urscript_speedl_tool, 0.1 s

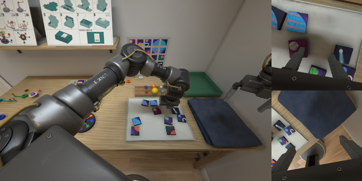R 462 337 279, 0 100 0, 88 0 -48, 110. L 201 553 425, 1 97 24, 100 0 -6, 60. Base. Head 29 43. Camera 608, 0 68 73, 100 0 0

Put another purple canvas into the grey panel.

speedl(in_tool([0.000, 0.000, 0.000, 0.00, 0.00, 0.00]), a=5) # right
rq_move(0) # right
speedl(in_tool([0.019, 0.197, 0.032, 0.00, 0.00, 0.00]), a=5) # left
rq_move(116) # left
set_base([0.000, 0.000, 0.00])
set_head([0.00, 0.00])
